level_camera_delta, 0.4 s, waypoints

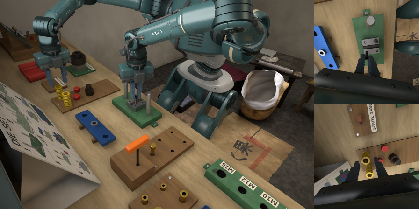R -346 484 742, 0 100 0, 73 0 68, 42. L -43 476 671, 0 100 0, 93 0 37, 12. Base. Camera 573, 4 61 79, 100 -7 0

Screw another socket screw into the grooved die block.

R500500500 L501512499500500500488 B500500500
